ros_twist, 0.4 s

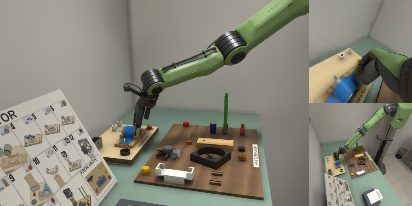R 380 -685 58, 18 -17 -97, -72 -69 -1, 17, tips 15 30 124, 24 64 125, 6 60 124, -10 43 56. Base. Camera 1095 57 428, -71 -65 -27, -67 75 -3

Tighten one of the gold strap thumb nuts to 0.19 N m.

twist: {linear: {x: 0.001, y: -0.001, z: -0.002}, angular: {x: 0.07, y: 0.09, z: 0.14}}
gripper: {position: 0.030}
thumb: {thumb_x: 0.000, thumb_y: -0.017, thumb_z: 0.001}
index: {index_x: 0.000, index_y: 0.011, index_z: 0.001}
middle: {middle_x: -0.001, middle_y: 0.023, middle_z: 0.001}
ring: {ring_x: 0.000, ring_y: -0.003, ring_z: 0.009}
cmd_vel: {linear: {x: 0.000, y: 0.000}, angular: {z: 0.000}}
